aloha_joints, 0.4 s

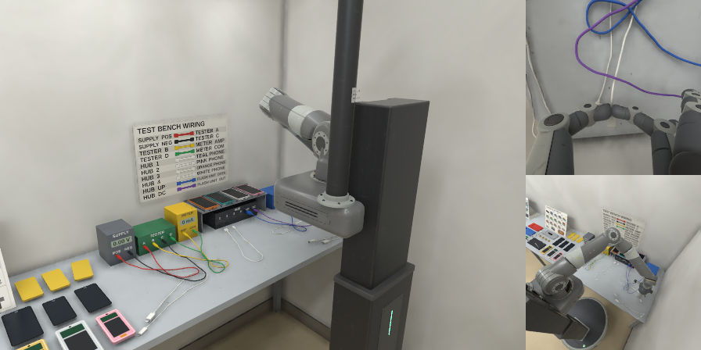R joints 12 77 -52 92 -87 -62 109, 444 -433 60, 2 -1 -100, 99 -14 2, 0, tips 0 -14 158, 30 115 165, 0 6 160, -30 109 168. Torso joints 877. Base. Camera -559 854 721, 71 -64 -30, -67 -74 1
[0.209, 1.344, -0.914, 1.610, -1.511, -1.076, 1.898, 0.00, 0.000, -0.014, 0.158, 0.030, 0.115, 0.165, 0.000, 0.006, 0.160, -0.030, 0.109, 0.168, 0.877, 0.000, 0.000, 0.000]

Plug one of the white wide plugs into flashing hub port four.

[0.205, 1.226, -0.987, 1.663, -1.589, -1.160, 1.896, 0.00, 0.000, -0.011, 0.156, 0.030, 0.119, 0.162, 0.000, 0.001, 0.157, -0.030, 0.116, 0.164, 0.877, 0.000, 0.000, 0.000]
